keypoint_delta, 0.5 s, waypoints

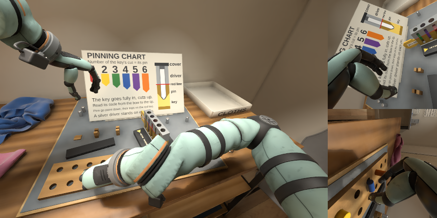R -131 328 178, -28 73 62, -91 0 -42, 15, tips 13 20 105, 13 58 106, 5 36 63. L -197 177 310, -6 100 5, -47 2 -88, 36, tips 13 -15 105, 18 -64 105, 3 -64 106. Base. Head -16 17. Camera 373, 5 57 82, 100 -9 0

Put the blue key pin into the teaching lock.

R501516499503498503495498499t500500500i500500500m500500500 L500500500t500500500i500500500m500501500 B500500500
